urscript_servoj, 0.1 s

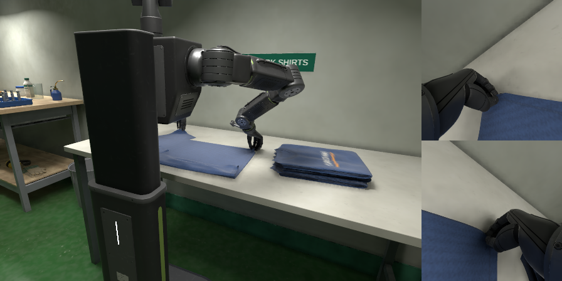R joints 84 40 -123 96 38 -61 112, 549 -227 17, -2 1 -100, 89 -46 -2, 0, tips 13 37 102, 17 49 104, 3 48 104, -11 45 102, -23 47 92. L joints 59 26 -64 49 39 -51 42, 694 265 28, -4 -1 -100, -97 -23 4, 0, tips 13 -36 102, 17 -48 105, 3 -48 104, -10 -44 102, -23 -46 92. Torso joints 751. Base. Camera -581 -462 408, 88 37 -30, 39 -92 1
servoj([1.4687, 0.6908, -2.1426, 1.6828, 0.6551, -1.0705, 1.9568]) # right
rq_move(255) # right
set_thumb([0.013, 0.037, 0.102]) # right
set_index([0.017, 0.049, 0.104]) # right
set_middle([0.003, 0.048, 0.104]) # right
set_ring([-0.011, 0.045, 0.102]) # right
set_little([-0.023, 0.047, 0.092]) # right
servoj([1.0305, 0.4607, -1.1212, 0.8558, 0.6861, -0.8978, 0.7291]) # left
rq_move(255) # left
set_thumb([0.013, -0.036, 0.102]) # left
set_index([0.017, -0.048, 0.105]) # left
set_middle([0.003, -0.048, 0.104]) # left
set_ring([-0.010, -0.044, 0.102]) # left
set_little([-0.023, -0.046, 0.092]) # left
set_torso([0.751])
set_base([0.000, 0.000, 0.0000])

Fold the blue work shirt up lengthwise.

servoj([1.4906, 0.7163, -2.1483, 1.7270, 0.6334, -1.0674, 1.9381]) # right
rq_move(254) # right
set_thumb([0.014, 0.042, 0.100]) # right
set_index([0.017, 0.044, 0.103]) # right
set_middle([0.003, 0.047, 0.104]) # right
servoj([1.0539, 0.5345, -1.1301, 0.9831, 0.7586, -0.9652, 0.6660]) # left
set_thumb([0.014, -0.042, 0.100]) # left
set_index([0.017, -0.043, 0.103]) # left
set_middle([0.004, -0.046, 0.103]) # left
set_base([0.000, 0.000, 0.0001])
